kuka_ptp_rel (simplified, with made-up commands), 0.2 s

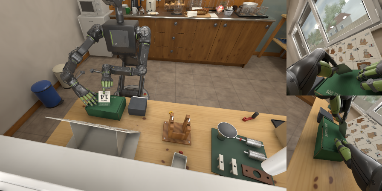R joints 62 25 -53 61 85 -64 -45, 617 -109 59, 4 11 -99, 43 90 12, 30, tips 55 104 74, 27 143 97, 4 154 101, -18 144 97, -40 123 85. L joints 42 2 -55 89 -47 -85 84, 616 37 159, 76 15 -63, -52 -44 -73, 0, tips 16 -38 124, 18 -49 124, 6 -45 63, -10 -43 56, -22 -42 51. Torso joints 347. Base. Camera 1180 422 756, -69 -14 -71, -18 98 -2

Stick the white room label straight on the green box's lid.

R: GRIP(15.0)
R: SET_middle({middle_x -0.2, middle_y -1.4, middle_z 0.9})
R: SET_ring({ring_x 0.0, ring_y -2.2, ring_z 1.7})
L: PTP_REL {A1 0.49, A2 -0.19, A3 0.38, A4 0.00, A5 0.33, A6 0.00, A7 -0.60}
